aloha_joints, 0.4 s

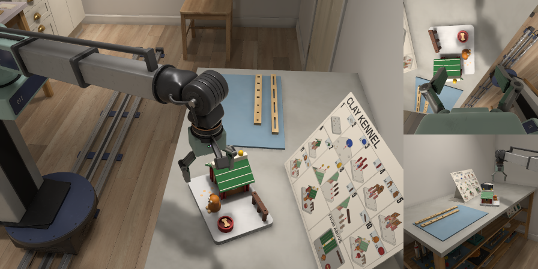R joints 28 99 233 233 0 -98 35, 858 -434 196, 0 -1 -100, -89 -46 0, 96. Torso joints 615. Camera 936 -1012 826, -12 74 -66, 99 12 -4
[0.492, 1.721, 0.233, 0.233, -0.004, -1.717, 0.605, 1.00, 0.615]

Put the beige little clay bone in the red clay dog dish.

[0.492, 1.746, 0.230, 0.230, -0.004, -1.745, 0.605, 1.00, 0.615]
